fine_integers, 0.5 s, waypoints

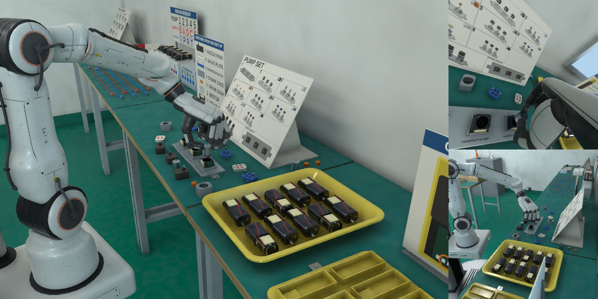R 540 43 67, -2 -6 -100, 71 -70 3, 8, tips 25 46 154, 25 86 156, 9 64 89, -15 61 80, -31 59 73. Base. Camera -145 -846 585, 59 69 -42, 76 -65 -2
54005,4313,6680,28524,11977,-600,773,2484,4584,15409,2518,8556,15628,938,6418,8905,-1464,6103,7958,-3106,5906,7276,0,0,0

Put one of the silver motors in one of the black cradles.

54046,4272,5996,28584,11971,-526,0,2560,5515,15053,2690,7588,15214,941,6421,8895,-1501,6158,7914,-3036,5897,7282,1,-15,1
